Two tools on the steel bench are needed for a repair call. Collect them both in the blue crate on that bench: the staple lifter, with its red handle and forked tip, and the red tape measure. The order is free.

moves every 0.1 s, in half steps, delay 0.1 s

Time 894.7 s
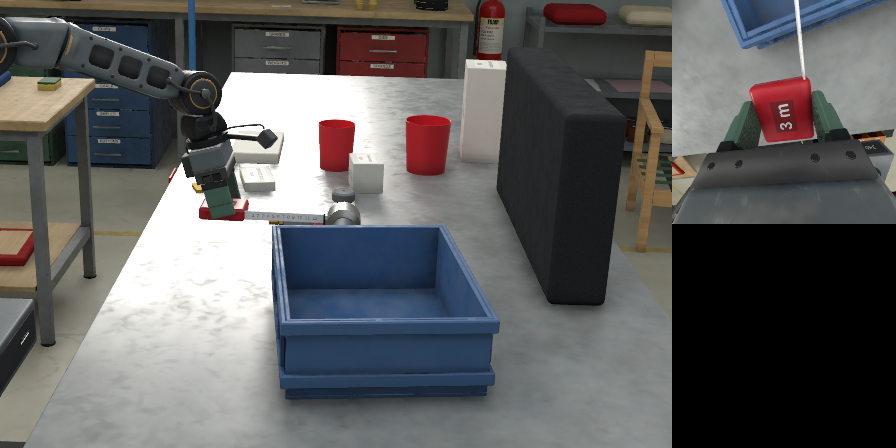C518 R459631662526597498494500400063e374560625

R599502465499524499500
R598504466499524499500
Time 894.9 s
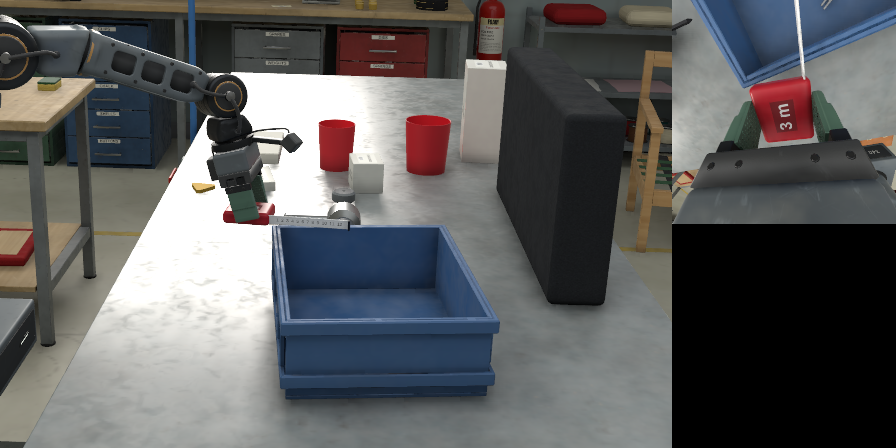C518 R470630657526596496486500401063e382564627

R595504466500522497500
R591502467501522499500
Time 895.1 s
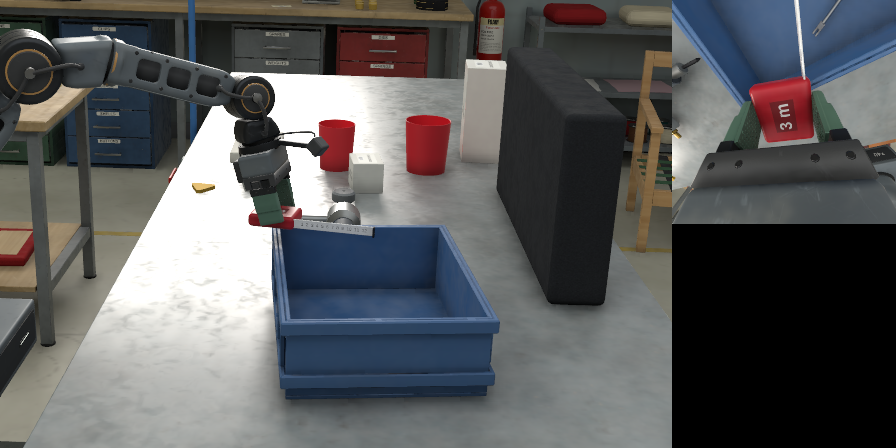C518 R481631654526596493476499403063e390570628

R577502473500518500500
R555502480499514499500
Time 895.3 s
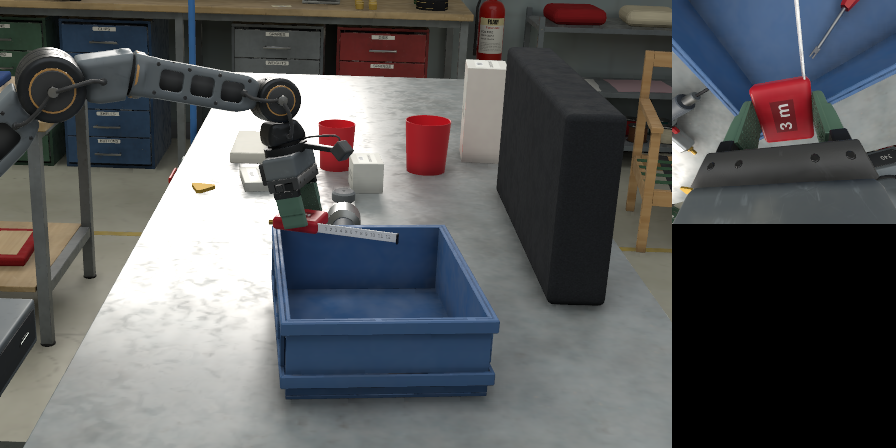C518 R491630650525596492468500405063e398577628

R533500488
R513500496
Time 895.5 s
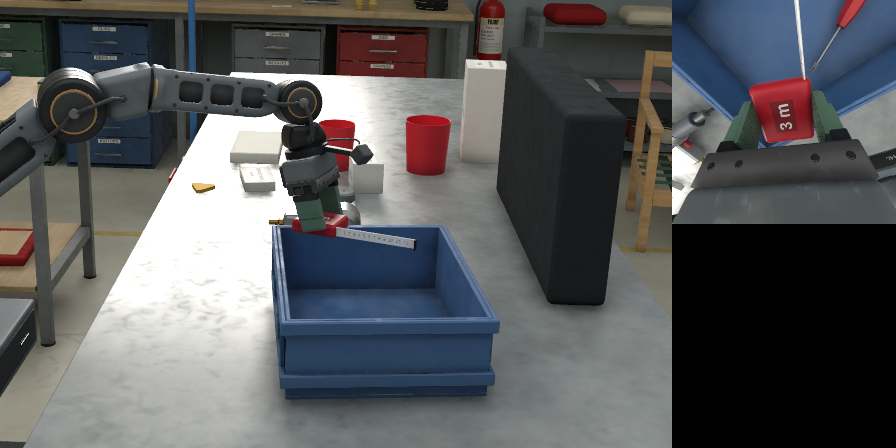C518 R498631648525596490463500407063e404583628

R503502500500502500500
hold
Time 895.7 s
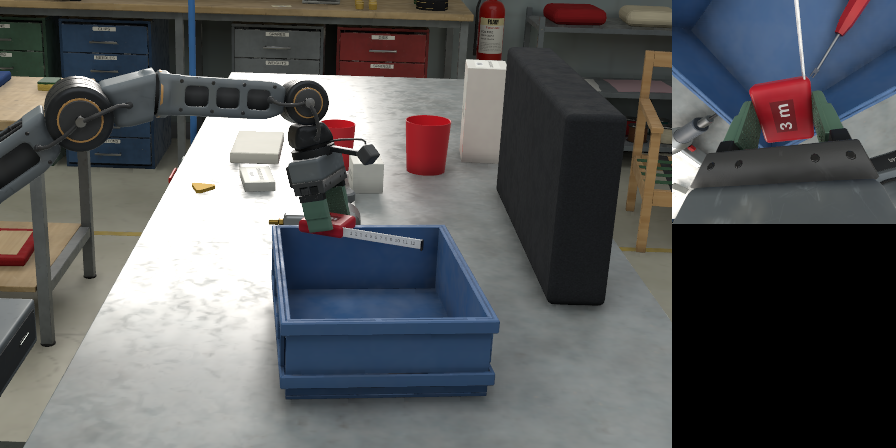C518 R500631647525596490463500407063e406585628

hold
R503520500
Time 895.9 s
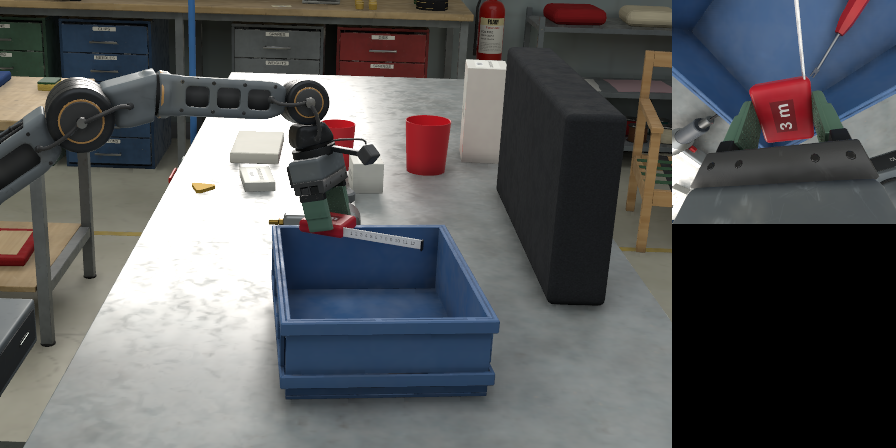C518 R500630647525596489462500408063e406586628

R507540502501498499500
R511562503
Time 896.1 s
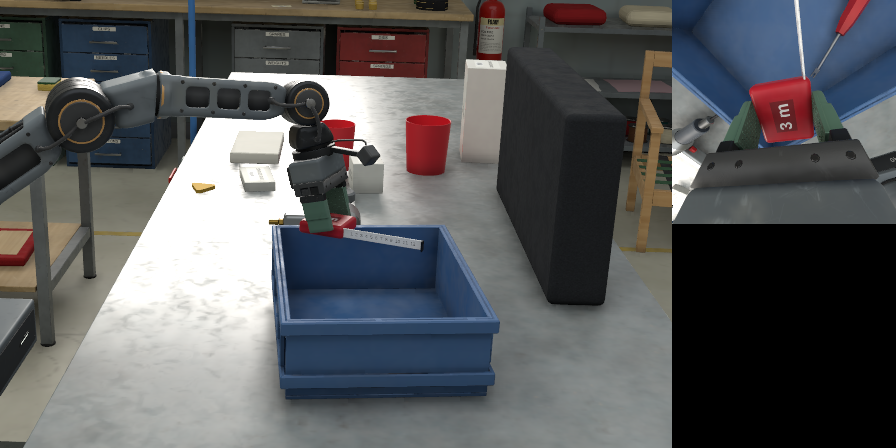C518 R500632647525596489462500408063e406586629

R513572504
R515578504
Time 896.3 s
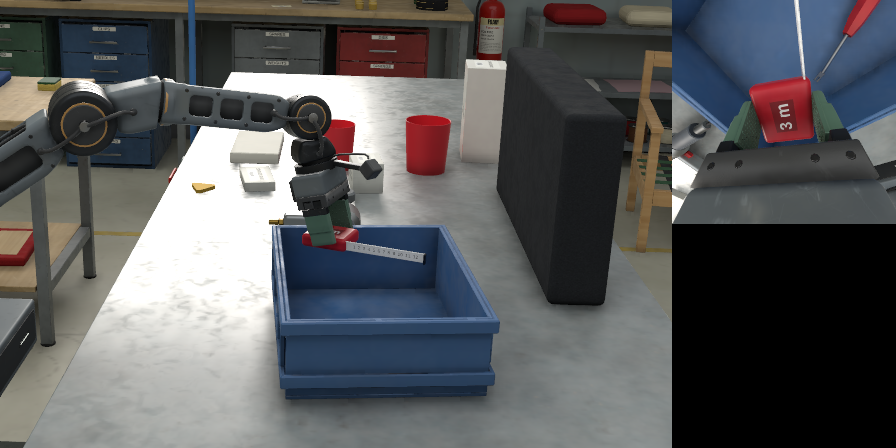C518 R501638648525596490463500407063e407588629

R515580504
R514578503
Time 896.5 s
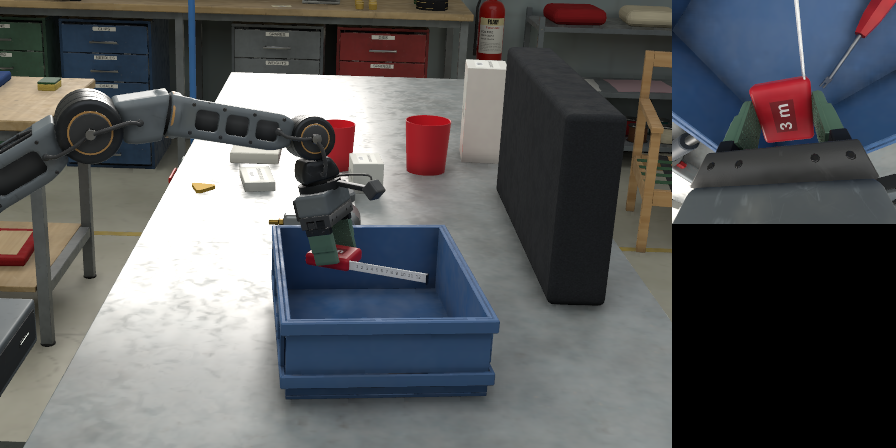C518 R503647648525596490462500407063e409591629

R514570503
R510554502
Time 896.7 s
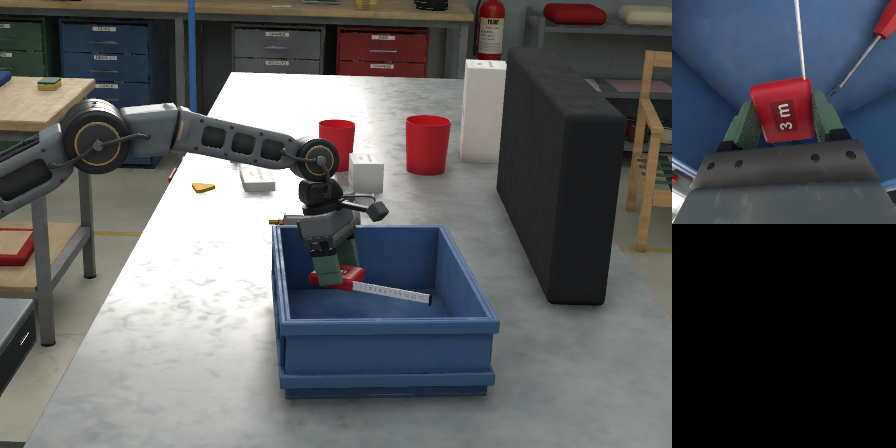C518 R505656649525596490463500407063e412595630

R507538502
R504528501
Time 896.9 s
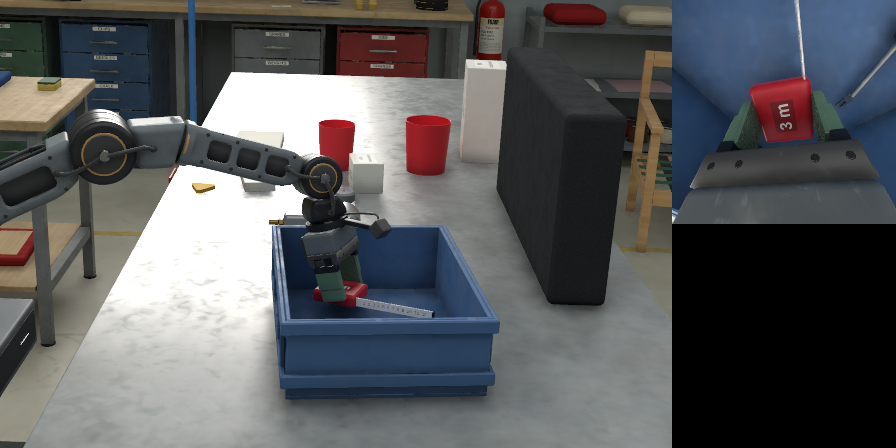C518 R506662649525596490463500407063e413599630

R504522501
R501514501
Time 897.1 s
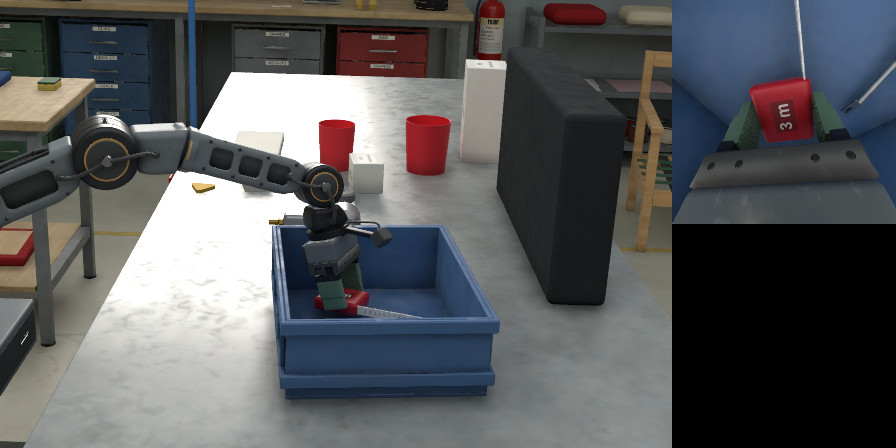C518 R506665649525596490463500407063e414601631

hold
hold
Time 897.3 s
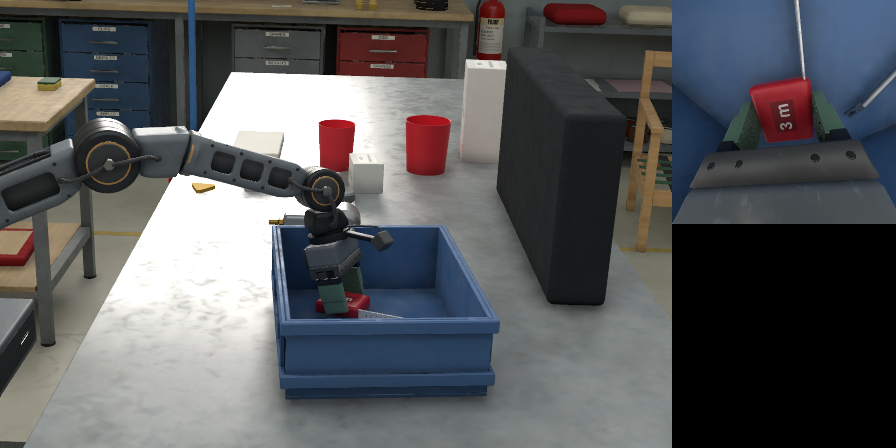C518 R507666649525596490463500407063e415602631

R500502500
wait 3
R500502500500500500517
hold
hold
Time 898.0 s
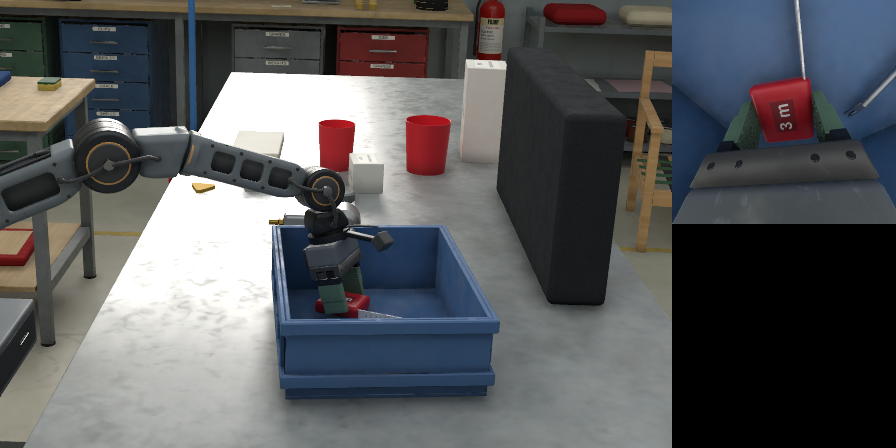C518 R507666649525596490463500407063e415602631

hold
hold
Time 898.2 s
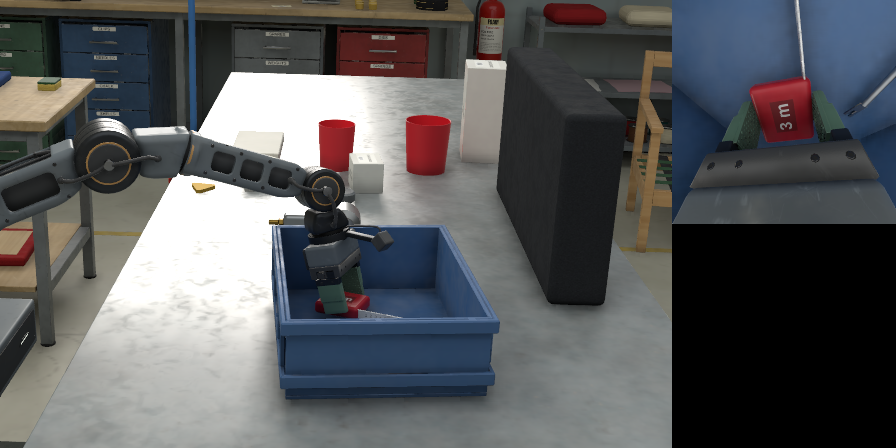C518 R507666649525596490463500407069e415602631

hold
R499496499
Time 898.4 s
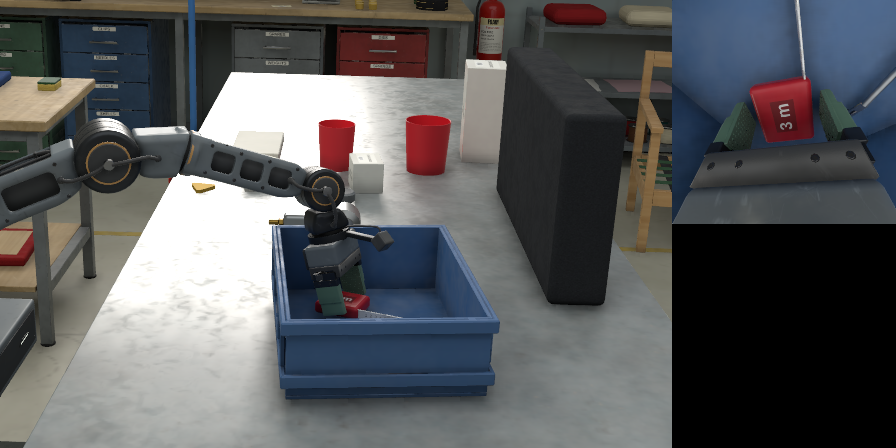C518 R507666649525596490463500407080e415602631

R496482499
R492460497
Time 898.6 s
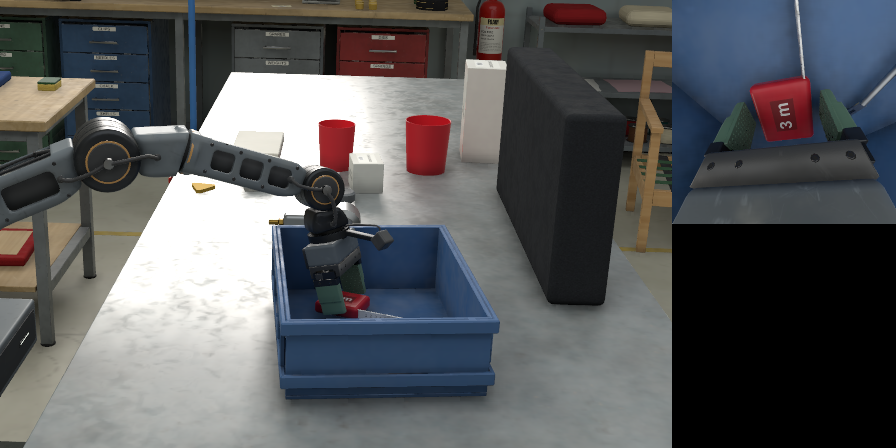C518 R507665649525596490463500407080e415601631

R486438497
R483422497
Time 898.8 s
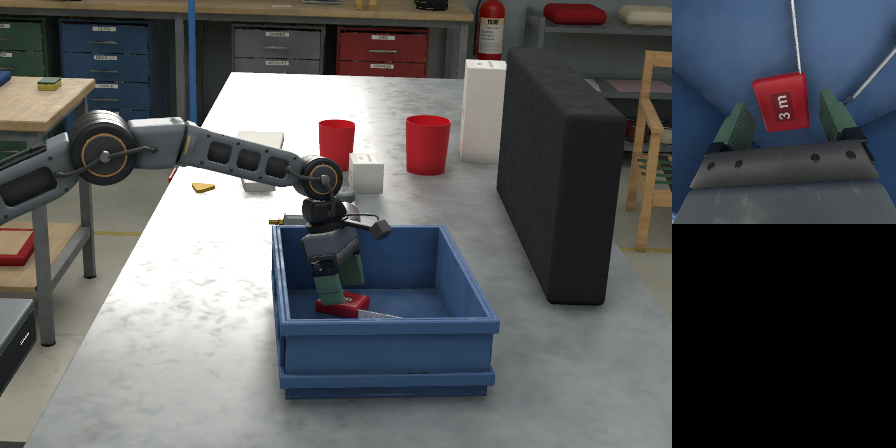C518 R505659649525596490463500407080e413598630

R482412496
R480408494
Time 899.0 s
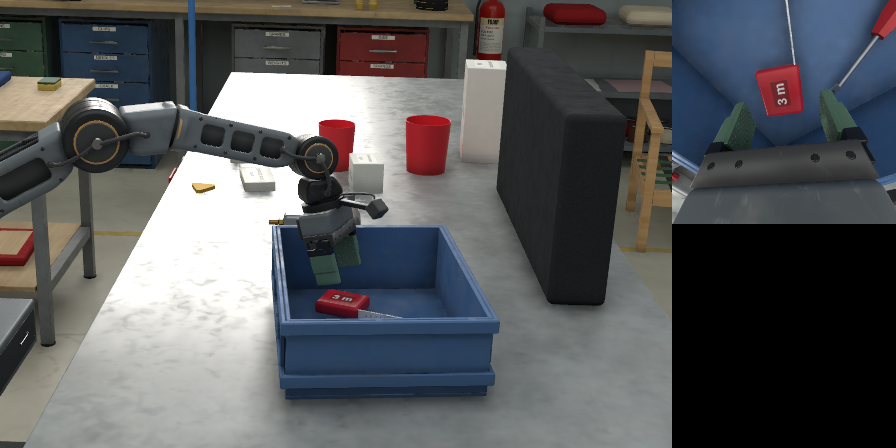C518 R504650649525596490463500407080e411594630

R473410493500500503500
R468414492
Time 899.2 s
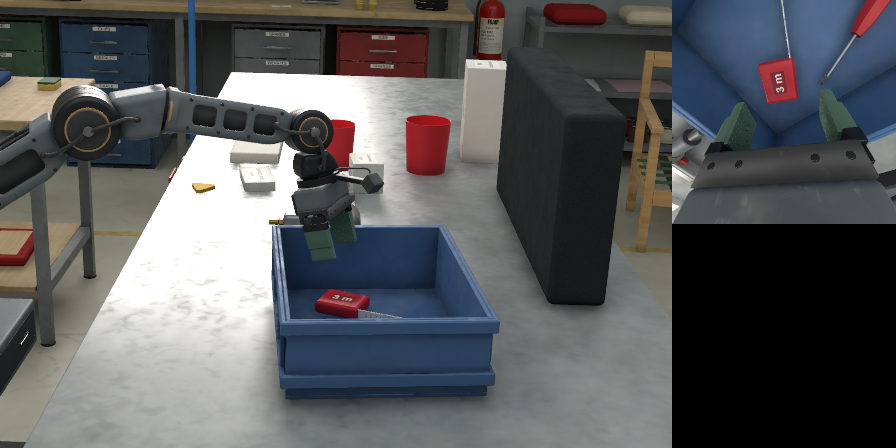C518 R501639648525596490463500407080e408589629

R459424490
R456440490
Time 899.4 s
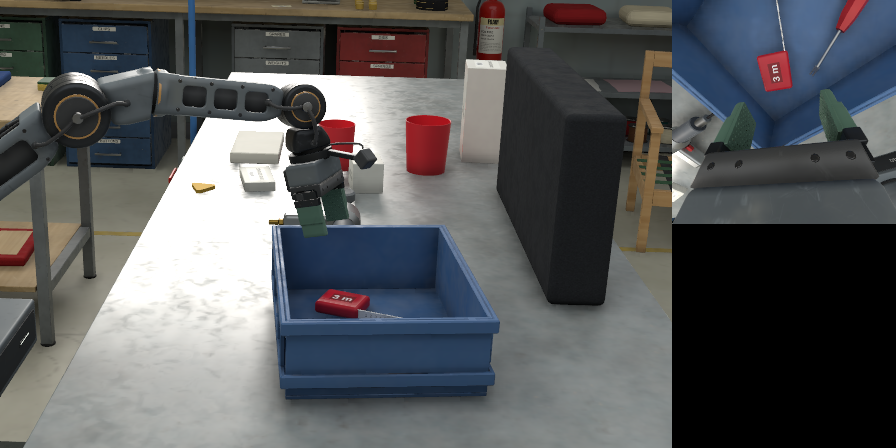C518 R497630647525596490463500407080e405584628

R463458491
R477476494
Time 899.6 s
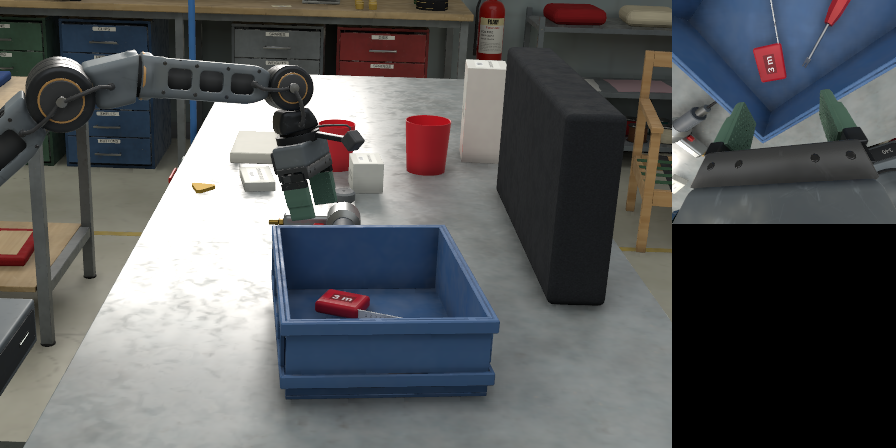C518 R492623646525596490463500407080e400578627

R489492497
hold
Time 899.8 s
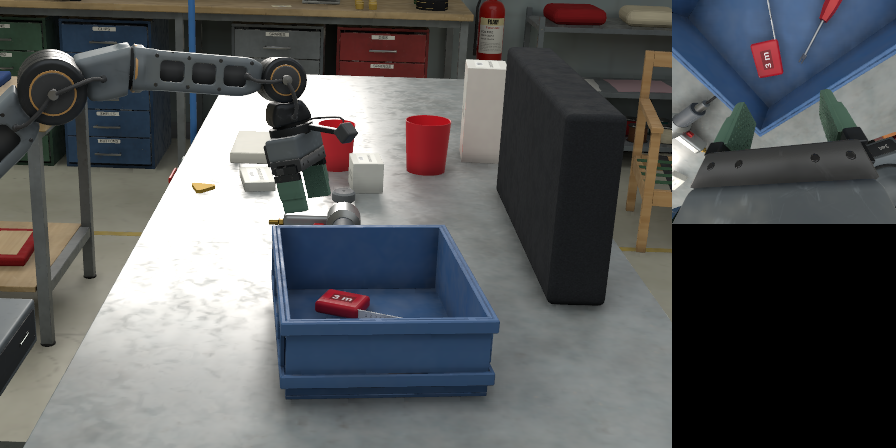C518 R490621645525596490463500407080e397575626

hold
hold
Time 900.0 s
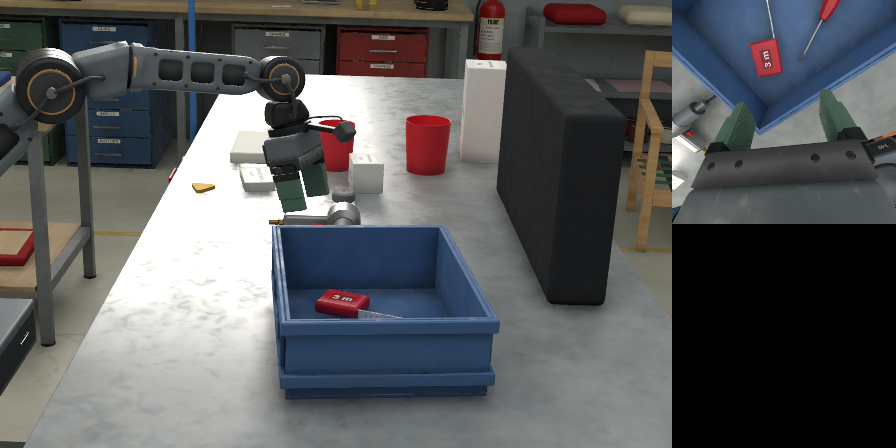C518 R490621645524596490463500407080e397575626

hold
R500502500
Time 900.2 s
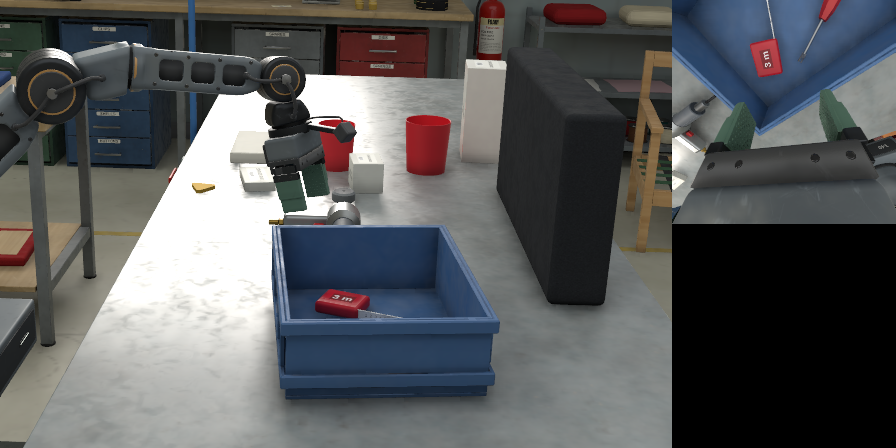C518 R490621645524596490463500407080e397575626

hold
hold
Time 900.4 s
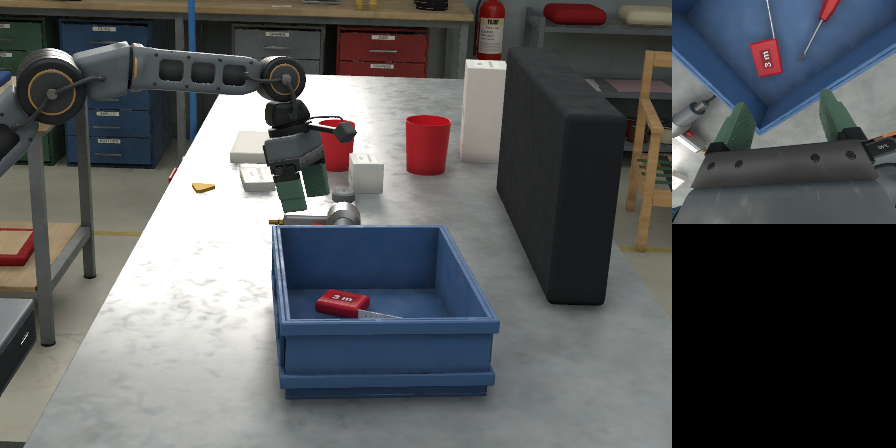C518 R490621645524596490463500407080e397575626

hold
hold
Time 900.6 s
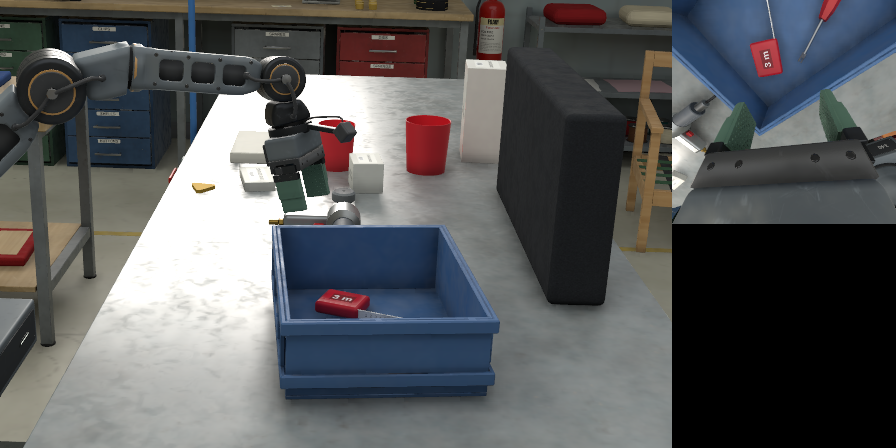C518 R490621645524596490463500407080e397575626

done
